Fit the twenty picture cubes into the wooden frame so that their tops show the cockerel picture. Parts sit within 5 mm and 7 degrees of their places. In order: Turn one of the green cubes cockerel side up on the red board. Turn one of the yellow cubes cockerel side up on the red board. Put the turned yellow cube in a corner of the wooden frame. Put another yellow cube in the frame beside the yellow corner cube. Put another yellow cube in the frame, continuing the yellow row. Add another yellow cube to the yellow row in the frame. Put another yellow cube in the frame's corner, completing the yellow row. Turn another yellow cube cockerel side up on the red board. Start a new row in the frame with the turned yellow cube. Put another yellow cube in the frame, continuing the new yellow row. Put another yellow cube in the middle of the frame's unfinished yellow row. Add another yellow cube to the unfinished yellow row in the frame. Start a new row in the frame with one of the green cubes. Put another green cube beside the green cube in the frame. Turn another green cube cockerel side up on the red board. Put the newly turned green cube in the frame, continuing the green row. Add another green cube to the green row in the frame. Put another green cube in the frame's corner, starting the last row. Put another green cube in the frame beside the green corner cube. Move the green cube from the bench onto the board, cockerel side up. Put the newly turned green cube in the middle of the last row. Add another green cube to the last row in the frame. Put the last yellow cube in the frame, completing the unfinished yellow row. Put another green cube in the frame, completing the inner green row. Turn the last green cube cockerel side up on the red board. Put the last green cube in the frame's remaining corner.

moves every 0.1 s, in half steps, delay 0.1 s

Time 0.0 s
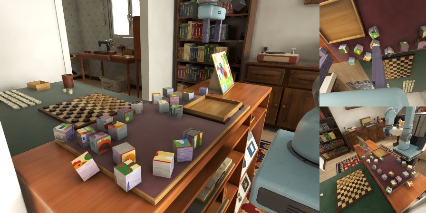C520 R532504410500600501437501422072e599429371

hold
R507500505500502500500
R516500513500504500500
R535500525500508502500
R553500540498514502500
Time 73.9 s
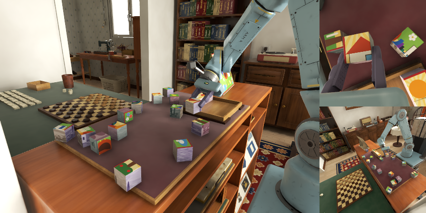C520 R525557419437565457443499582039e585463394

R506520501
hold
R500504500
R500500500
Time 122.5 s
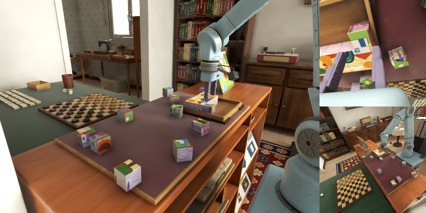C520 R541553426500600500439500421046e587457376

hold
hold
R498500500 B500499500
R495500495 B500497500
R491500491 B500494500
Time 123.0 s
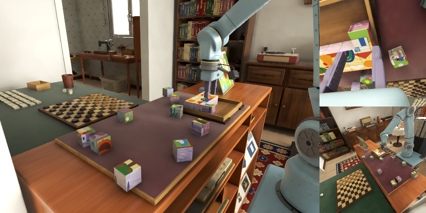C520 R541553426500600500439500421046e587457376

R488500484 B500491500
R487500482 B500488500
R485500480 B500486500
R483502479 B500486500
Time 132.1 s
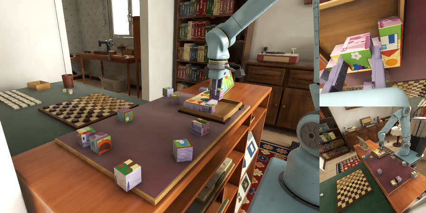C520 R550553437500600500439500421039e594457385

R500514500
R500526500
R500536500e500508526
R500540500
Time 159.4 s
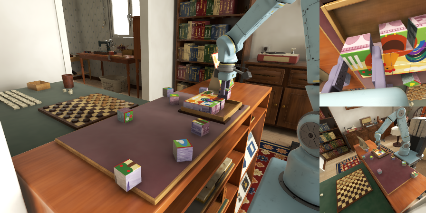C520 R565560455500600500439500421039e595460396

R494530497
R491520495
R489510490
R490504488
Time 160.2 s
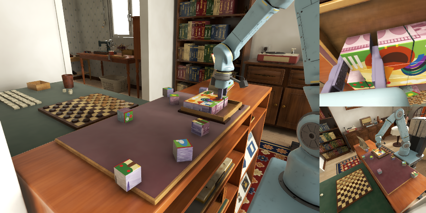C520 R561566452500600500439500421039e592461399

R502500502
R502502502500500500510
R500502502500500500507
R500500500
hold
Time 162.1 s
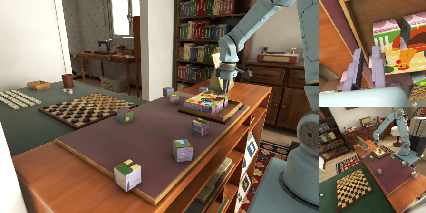C520 R569560463500600500439500421015e595462401

R497530495
R494514489
R490504486
R488502486
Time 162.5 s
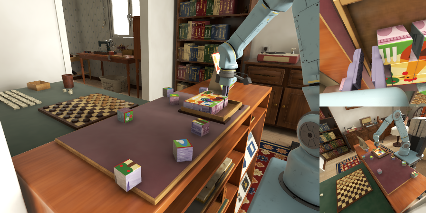C520 R569566462500600500439500421015e594463404

R492500489
hold
hold
hold
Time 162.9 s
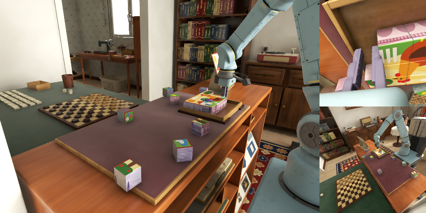C520 R567566460500600500439500421015e594463403

R502500502
R503498505
R503490505
R502478502
R500462500
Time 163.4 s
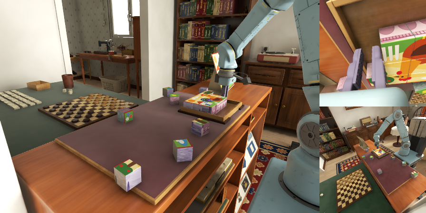C520 R568565461500600500439500421015e594463403

R497450493500498500503
R483450467500492500500
R467458438500486500507
R451470410500478500500
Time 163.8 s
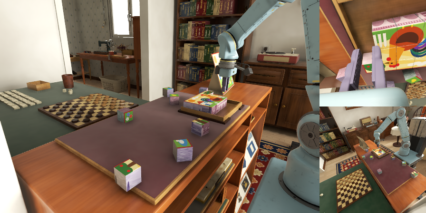C520 R565555456500600500442500419020e595460396

R443482392498474500504
R438488384498474500500
R440488384500474500505
R438488384500472500500
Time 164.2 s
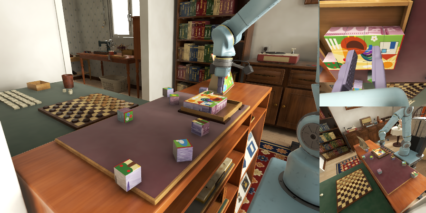C520 R553550433500600500458500409028e595456380

R440490386498474500504
R440496386498474500500
R440500386500474500505
R440506388500474500500
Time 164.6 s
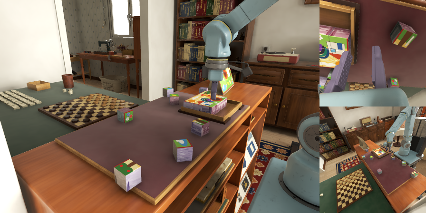C520 R540549407500600501478501403038e596454368

R440512388498474500504
R440516388498474500500
R438516386498472500504
R438516386498472502500
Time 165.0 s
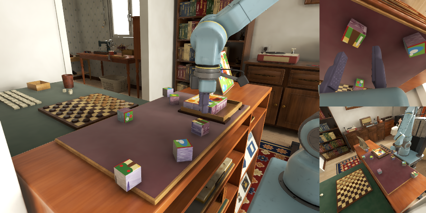C520 R527551383501600501497501400047e593455366

R439516392500474502503e444510534
R451520408500480500500
R462524432498486500500
R476522458498490502500
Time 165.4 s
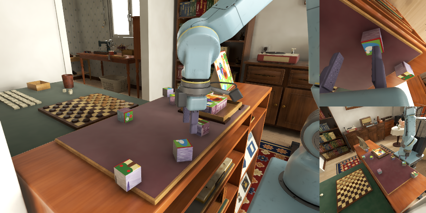C520 R516555363501600501514501401052e582457373

R489518482
hold
R498504500500500500500
hold
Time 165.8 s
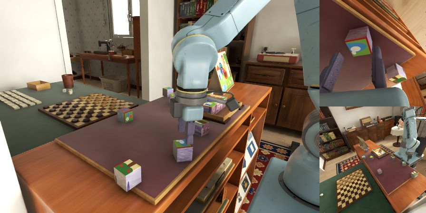C520 R513558357500600500518500402052e576458375

hold
R498506502
R495516503
R493530503
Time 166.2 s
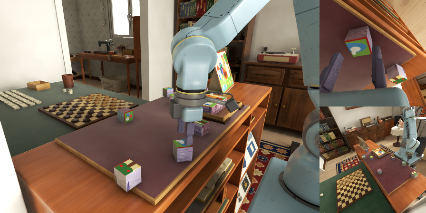C520 R512559357500600500518500402052e575459375

R494540501500498500500
R496536501
R500524502500500500480
R502512502
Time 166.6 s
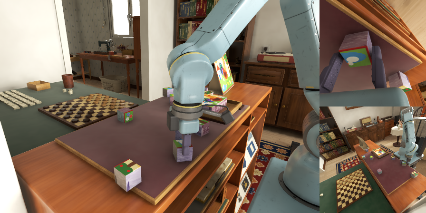C520 R511566357500600500519500402052e569461378

R499504504
hold
hold
hold
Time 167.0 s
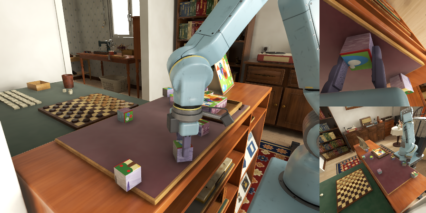C520 R511568358500600500519500402039e568462378

R500490500500500500490
R500478500
R500460500
R501446504500502500500
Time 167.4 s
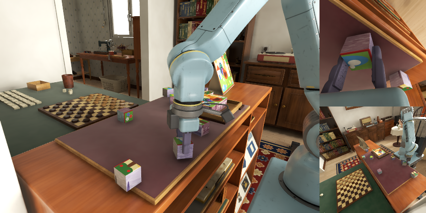C520 R511565358500600500519500402039e570461378

R517442525500508500500
R531450549500518500500
R549460578500530500500
R561470596500538500500
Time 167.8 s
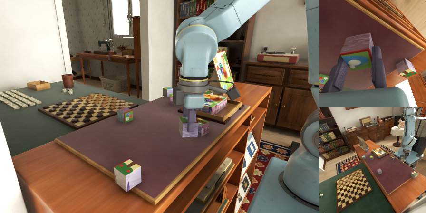C520 R516553366500600500509500400039e582457373

R565476605500542500500
R567482609500542498500
R569492609500542498500
R568498611500544500500
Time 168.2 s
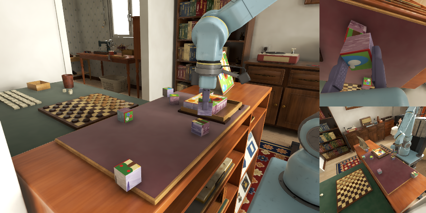C520 R529548385500600500482500402039e595454364

R567506609500542500500
R565512607502540498500
R555516591502536498500
R544520571500528498500
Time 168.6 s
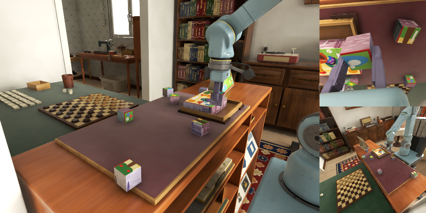C520 R545550412500600500449500414039e597454366

R527520547500518498500
R513514522502508500500
R503508507
hold
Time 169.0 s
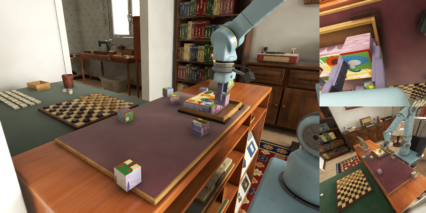C520 R550553420500600500439500421039e596455371

R500500500
hold
R500500500
R498504500
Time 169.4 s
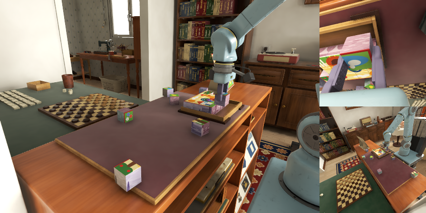C520 R550553420500600500439500421039e596455372

R498510500
R498518500
R498522502
R496524501
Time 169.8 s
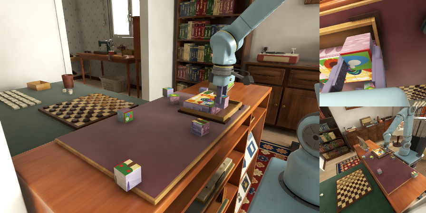C520 R550556420500600500439500421039e595455373

R496524501
R498526502500502500500
R500530502
R500528500
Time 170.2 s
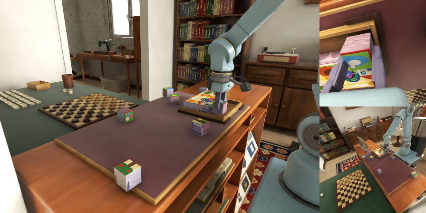C520 R549562421500600500439500421039e593456378

R501522496
R499514496
R498506498500500500510
R500502500500500500507
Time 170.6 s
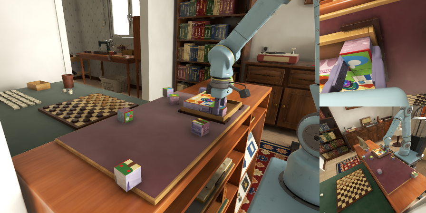C520 R549566420500600500439500421039e591456381

hold
R500500500
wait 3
R498496498
R498490498
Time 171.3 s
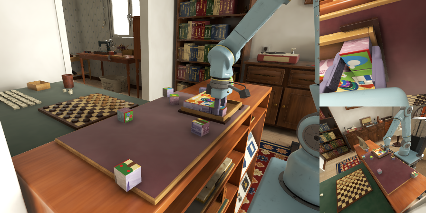C520 R549566420500600500439500421046e591456382

R500480500
R500466500
R497452504500498500500
R486450524500486500500
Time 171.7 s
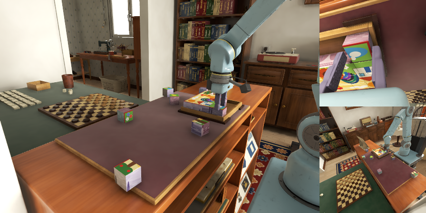C520 R549560420500600500439500421046e593456378

R474456551500474500500
R458468581500462500500
R449478598500452500503e477522588
R446484607500446500500
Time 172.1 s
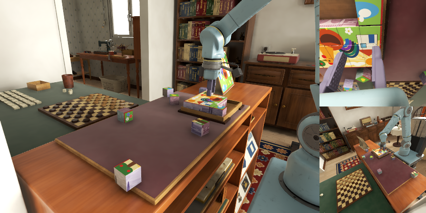C520 R543552430500600500454500411046e592456382

R445486609500446500500
R441494609500446500500
R441502611500446502500
R443508609500446502500
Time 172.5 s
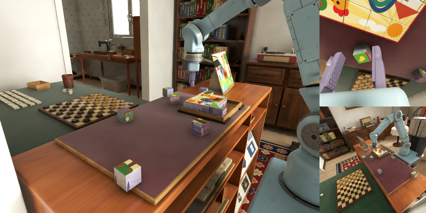C520 R529549457500600500499500400049e585464403

R444514607502446500500
R444520605502446500503
R447522599502450502500
R457524583500460502500
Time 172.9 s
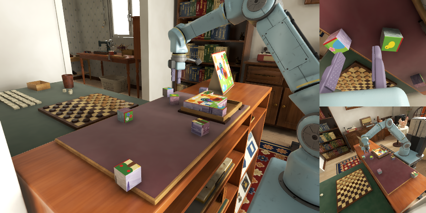C520 R518552480501600500538500408051e576479424

R467528562500468500500
R481524534502482500500
R489516517502492500500
R495508505
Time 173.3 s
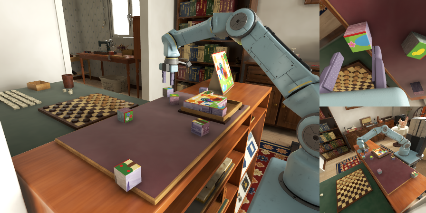C520 R512558492501600500556499417052e569493435

hold
hold
hold
R502506500
R504516501
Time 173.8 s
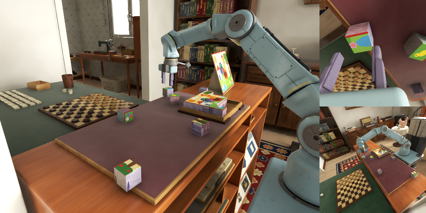C520 R511558492500600500556500417052e568494435

R504532501
R502542500
R500538500
R500524500500500500480
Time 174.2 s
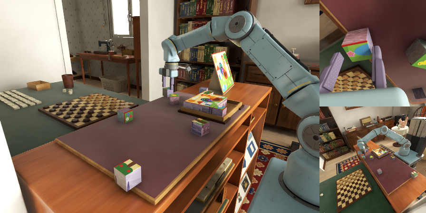C520 R512565492500600500556500417052e568495437

R498512502
R497504504
hold
hold
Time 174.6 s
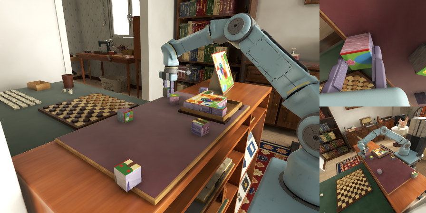C520 R512568493500600500556500417039e568496438

hold
R500492500500500502490
R500482500
R500464500
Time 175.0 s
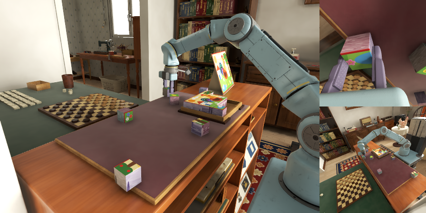C520 R512567493500600500556500417039e568496437

R501450496
R513446482500510498500
R528448464500522498500e531450468
R545456440500534500500
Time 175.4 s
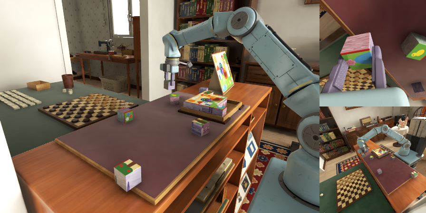C520 R513556490500600500551500414039e569492434

R558468424500544500500
R566474411500550500500
R569478405498554500500
R573482404498556498500
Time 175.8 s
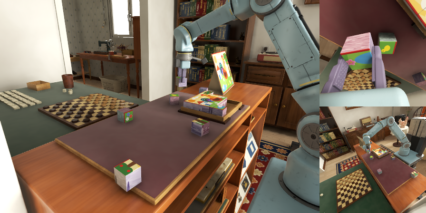C520 R526550473500600501520501402039e580475421

R571490405498556498500
R571498403498556500500
R571504403500556500500
R571510405500554498500
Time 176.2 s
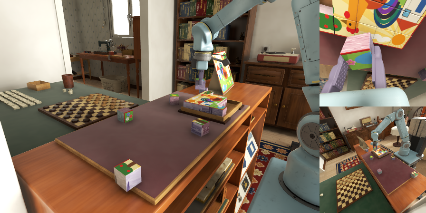C520 R542548452500600500478500402039e589462400

R568512409498552498500
R556514425498544500500
R543518444500534500500
R525516467500520500500
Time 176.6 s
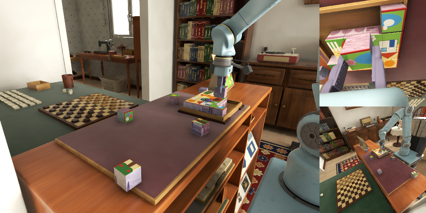C520 R555551434500600500444500417039e595456380

R512512486500508500500
R505508495
hold
hold
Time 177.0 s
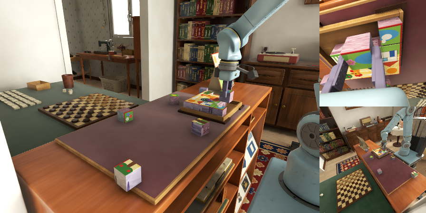C520 R558553430500600500439500421039e597455376

R500504500
R500508500
R500516500
R500522500
R498524500
